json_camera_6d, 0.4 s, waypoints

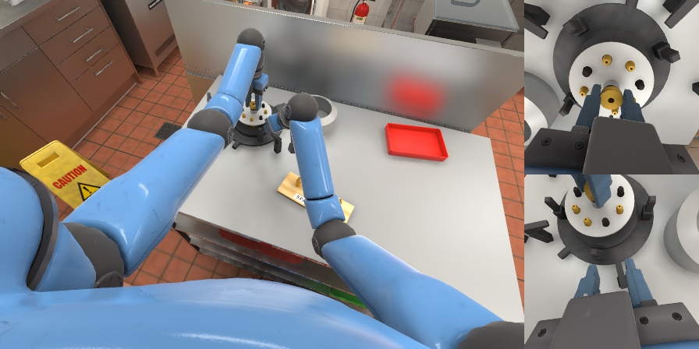R 39 -161 773, -25 -2 97, 89 -38 23, 39. L -32 -257 847, 0 51 86, -89 -39 23, 31. Base. Camera 1606, 0 -51 -86
{"right": {"position": [0.039, -0.161, 0.773], "rotation": [-0.368, -0.923, -0.112, 0.895, -0.384, 0.229], "gripper": 0.039}, "left": {"position": [-0.032, -0.257, 0.847], "rotation": [-0.449, 0.767, -0.458, -0.893, -0.386, 0.230], "gripper": 0.031}, "base": [0.000, 0.000, 0.000]}

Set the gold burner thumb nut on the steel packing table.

{"right": {"position": [0.039, -0.161, 0.773], "rotation": [-0.359, -0.926, -0.115, 0.899, -0.376, 0.225], "gripper": 0.039}, "left": {"position": [-0.032, -0.257, 0.847], "rotation": [-0.894, 0.384, -0.230, -0.448, -0.768, 0.458], "gripper": 0.046}, "base": [0.000, -0.001, 0.000]}
